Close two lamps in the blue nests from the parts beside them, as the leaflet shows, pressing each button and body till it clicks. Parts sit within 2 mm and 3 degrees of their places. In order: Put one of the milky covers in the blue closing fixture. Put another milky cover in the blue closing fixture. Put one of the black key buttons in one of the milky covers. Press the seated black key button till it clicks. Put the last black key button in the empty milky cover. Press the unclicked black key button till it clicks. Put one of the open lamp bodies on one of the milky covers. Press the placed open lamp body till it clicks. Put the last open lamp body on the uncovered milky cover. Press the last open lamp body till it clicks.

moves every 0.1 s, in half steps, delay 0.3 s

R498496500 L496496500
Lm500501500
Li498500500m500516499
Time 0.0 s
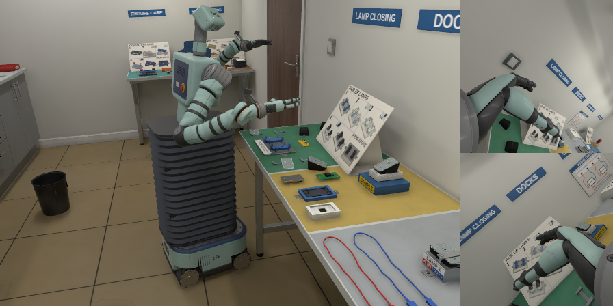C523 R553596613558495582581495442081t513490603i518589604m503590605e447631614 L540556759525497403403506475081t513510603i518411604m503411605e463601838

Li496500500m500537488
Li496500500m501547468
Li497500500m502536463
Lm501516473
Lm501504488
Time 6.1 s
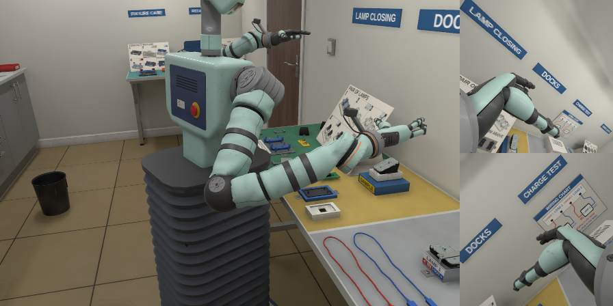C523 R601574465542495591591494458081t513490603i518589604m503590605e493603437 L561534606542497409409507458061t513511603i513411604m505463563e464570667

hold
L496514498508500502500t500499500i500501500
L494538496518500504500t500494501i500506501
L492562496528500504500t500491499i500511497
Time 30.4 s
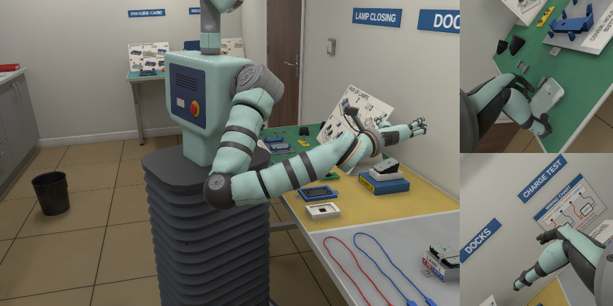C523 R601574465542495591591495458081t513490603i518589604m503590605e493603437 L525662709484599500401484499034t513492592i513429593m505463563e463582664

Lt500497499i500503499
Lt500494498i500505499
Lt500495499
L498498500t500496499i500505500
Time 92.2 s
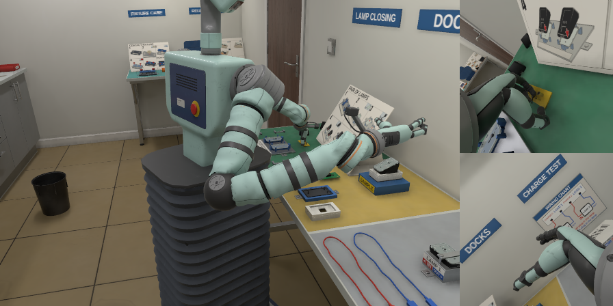C523 R601574464542495591591495458081t513490603i518589604m503590605e493603437 L582662657501600500471500404016t514481590i514441591m505463562e507584642

L486502510500462480500t501499500
L486502510498464480500t501498500i500503500
L488500508498466482500t501497500
L490500508498470484500t500497500
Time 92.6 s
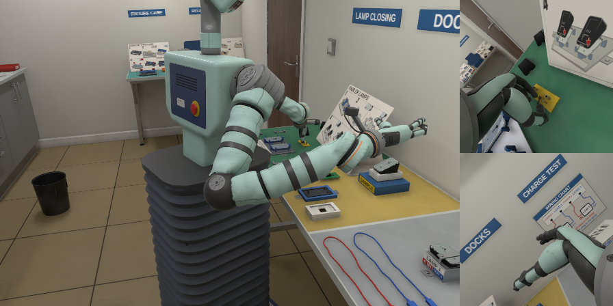C523 R601574464542495591591495458081t513490603i518589604m503590605e493603437 L580659658510600501490502401009t514476590i515447591m505463562e507583644

L492500506498484492500t500500499i500502500
Lt500499499i501503499m500500498
L498496500500498500500t500501500i500499500m500500501
Lt500498500i500501500m500501500
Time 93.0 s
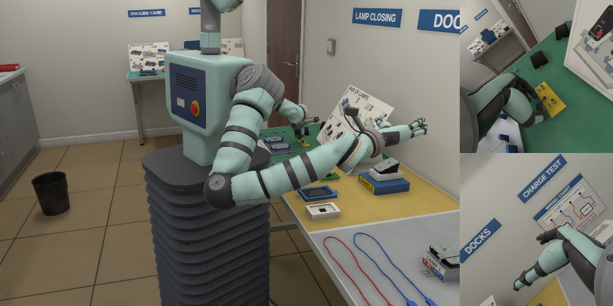C523 R601574464542495591591495458081t513490603i518589604m503590605e493603437 L579660661523597504516500401005t515473590i515449591m505463562e505586643

Lt500499501i500499501m500500501
Lt500499500i500501500
Li500499500
Lt500499500
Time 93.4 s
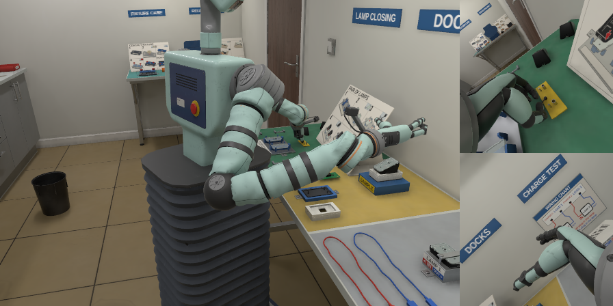C523 R601574464542495591591495458081t513490603i518589604m503590605e493603437 L578660661523597504518500402003t515472590i515450591m505463562e505586643

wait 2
L498504504502498490500
L500510508504498482500
L500510508504498484500
L498508504502498490500
L498508502
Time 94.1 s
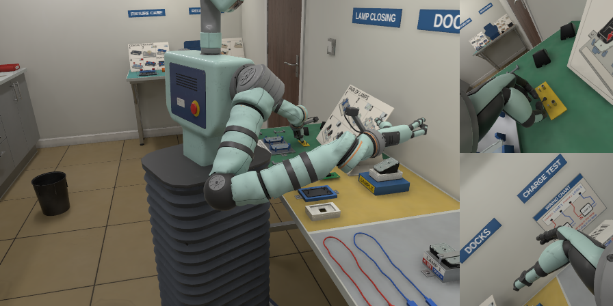C523 R601574464542495591591495458081t513490603i518589604m503590605e493603437 L579661661528596505519500402002t515471590i515450591m505463562e505586644

L498506502
L498502500
hold
hold
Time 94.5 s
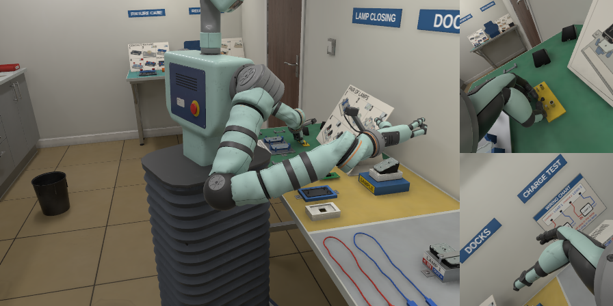C523 R601574464542495591591495458081t513490603i518589604m503590605e493603437 L579663662534594507520500402002t515471590i515450591m505463562e503588643

Lt500498500i500502500
Lt499496500i500505500
hold
Lt500496500i501505500
Lt500497500i500505500
Lt500497500
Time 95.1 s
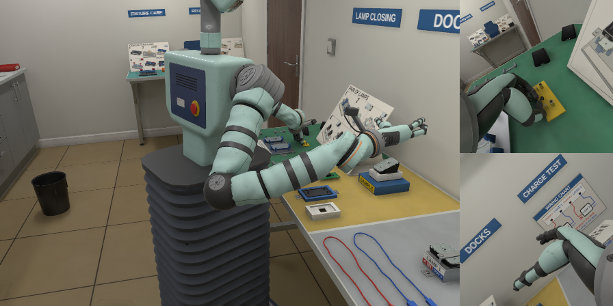C523 R601574464542495591591495458081t513490603i518589604m503590605e493603437 L579664662534594507520500402000t515469590i515453592m505463562e504589643

Lt500496500
L498492500t501499499i501502499
L498488500t501497497i501504497m500500497
L496484500t501497497i501505496
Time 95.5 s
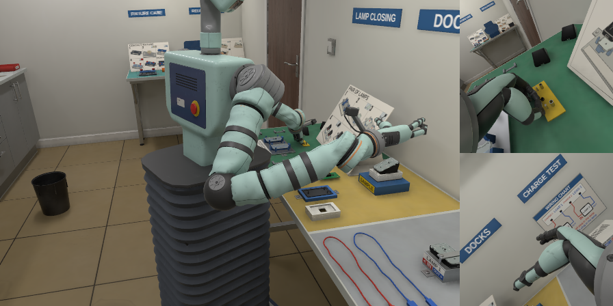C523 R601574464542495591591495458081t513490603i518589604m503590605e493603437 L579664662534594507520500402000t514466591i516456592m505463562e503589643

L494482498t501495497i501505496
L492482496i501505497m500500497
L490482496
L494486498m500500497
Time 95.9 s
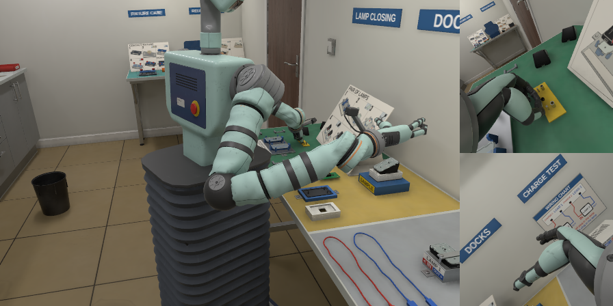C523 R601574464542495591591495458081t513490603i518589604m503590605e493603437 L579662662534594507520500402000t515467590i516457592m506463560e503587645

hold
Lm500500498
hold
Lm500500498
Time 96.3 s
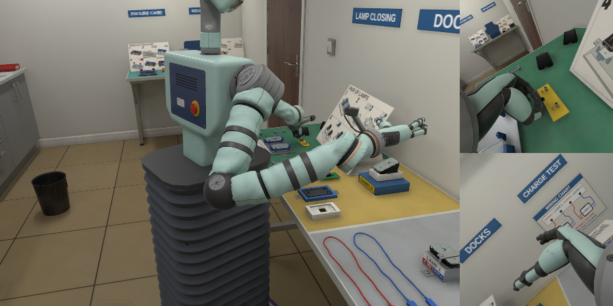C523 R601574464542495591591495458081t513490603i518589604m503590605e493603437 L578659661534594507520500402000t515467590i516457592m506463557e501587646

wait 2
L490494494m500499498e498492506
L482490488500498504500e494490510
L480488486498498506500e494494510
L480488486498500506500
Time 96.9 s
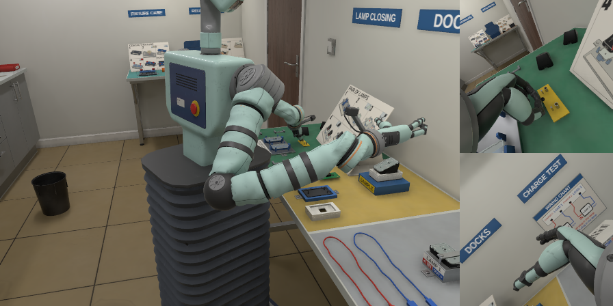C523 R601574464542495591591495458081t513490603i518589604m503590605e493603437 L577659661534594507520500402000t515467590i516457592m506463554e501586647

L480488486498500506500
L480492484498498506500
L480494486498498506500e486512502
L480494486498498506500e480524500
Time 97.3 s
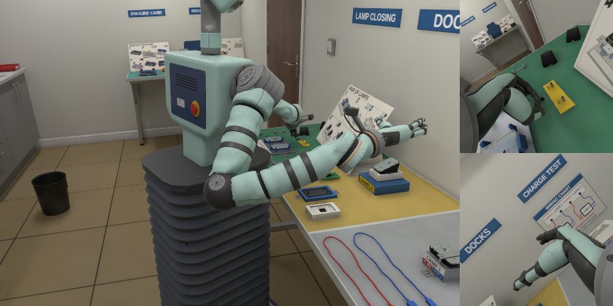C523 R601574464542495591591495458081t513490603i518589604m503590605e493603437 L574657658530595506521500402000t515467590i516457592m506462552e500585649

L480494484e480528498
L480494484500498506500e480528496
L480496486498498506500e482528494
L480496486498500506500e482530492
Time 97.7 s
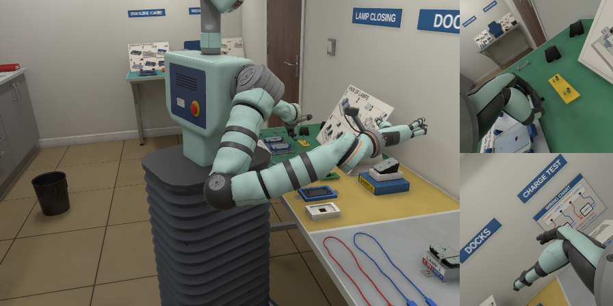C523 R601574464542495591591495458081t513490603i518589604m503590605e493603437 L569656654526596505522500402000t515467590i516457592m506462552e496589649

L480496484498500506500e482530490
L478498484498498506500e484532488
L478498486500498506500e484532486
L478498488500498506500e484530486
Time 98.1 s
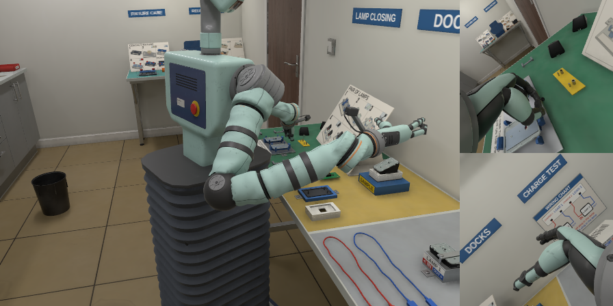C523 R601574464542495591591495458081t513490603i518589604m503590605e493603437 L565655651521598504523499403000t515467590i516457592m506462552e492595648

L478498490498498508500e484530484
L478498488498500508500e484530482
L478500488500500506500e484528482
L478502490500498506500e486526484
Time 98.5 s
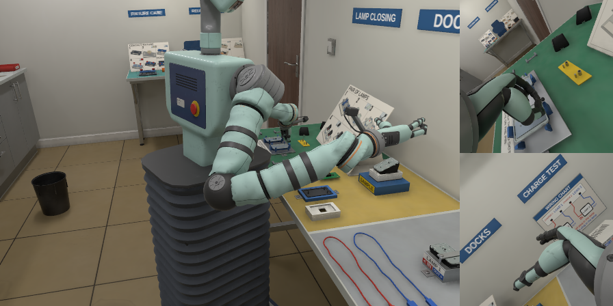C523 R601574464542495591591495458081t513490603i518589604m503590605e493603437 L560655649517599504524500403000t515467590i516457592m506462552e489600646

L480504492e488522486
L482506496498498504500e488518488
L484506496e490514490
L484506496500500502500e490512494
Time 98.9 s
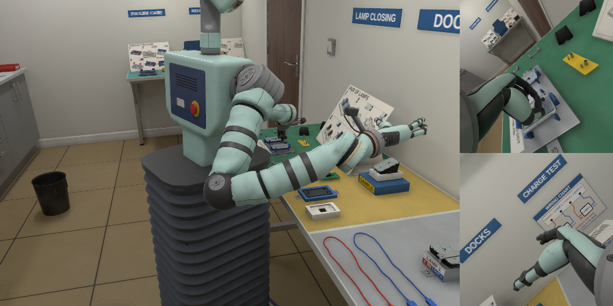C523 R601574464542495591591495458081t513490603i518589604m503590605e493603437 L555656646511599503525500403000t515467590i516457592m506462552e485607642

L490502498t501495498
L496500500500500502500t500497499i500503499m500500502
Lm500501503
Lm500501503
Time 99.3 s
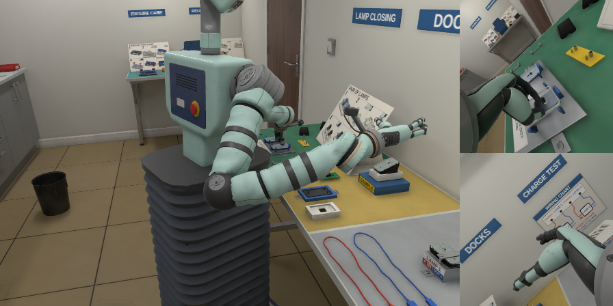C523 R601574464542495591591495458081t513490603i518589604m503590605e493603437 L553658645510600502525500403000t515467590i516457592m506462552e482610640

Li501503498m500501503
hold
hold
L498498500500498502500
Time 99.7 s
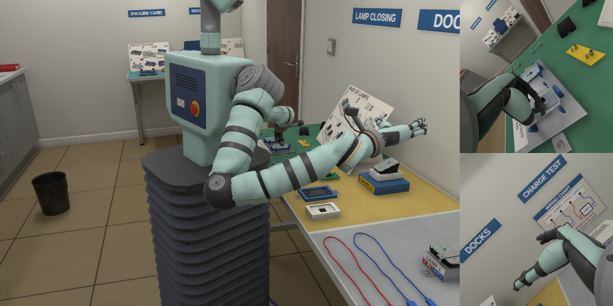C523 R601574464542495591591495458081t513490603i518589604m503590605e493603437 L553658645509600502525500403000t514467591i516457592m506463556e483610640

L500500500500496504500e506510484
L500502500498494504500e508514478
L498502500500494502500
L498500498502496494500e492514486
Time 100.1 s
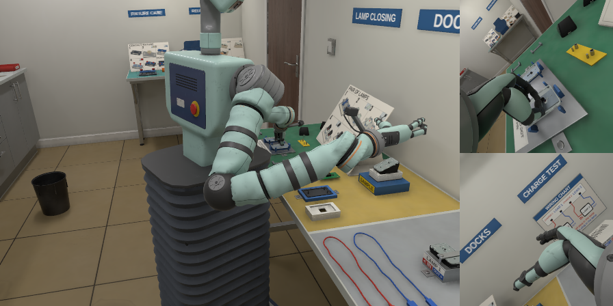C523 R601574464542495591591495458081t513490603i518589604m503590605e493603437 L553658645508600503526500403000t514467591i516457592m506463557e483610640

L496500500504500486500e478520488
L496500500504500480500e470520492
L496500500504500480500e470518492
L496500500504500480500e472516492
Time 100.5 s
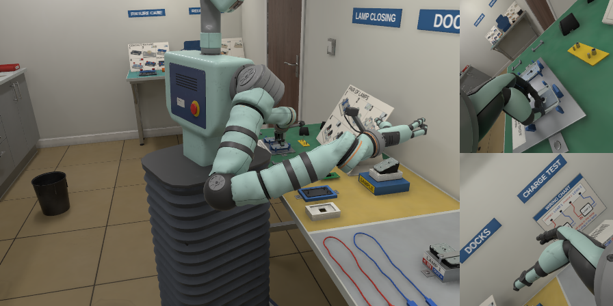C523 R601574464542495591591495458081t513490603i518589604m503590605e493603437 L553659645509600503530500404000t514467591i516457592m506463557e483613636

L496500500504498482500e474516490
L498498500504494488500e488516482
L498498500502492496500
L498498500500498500500e498508486
